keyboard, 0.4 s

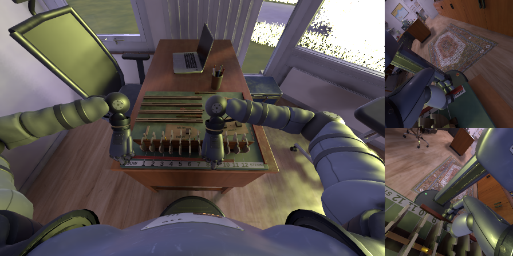R 88 496 192, 0 100 0, -4 0 -100, 6, tips 15 35 124, 26 55 126, 6 58 122, -10 41 57, -22 41 52. L -265 494 206, 0 100 0, 4 0 100, 5, tips 15 -35 124, 24 -55 125, 6 -55 125, -10 -42 56, -21 -41 52. Base. Head 0 54. Camera 568, 0 82 58, 100 0 0

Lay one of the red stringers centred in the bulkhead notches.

R> d1 r48 x6 thumb 0 1 0 middle 0 0 1 ring -1 3 -1 little 0 1 -1 L> d1 r49 x5
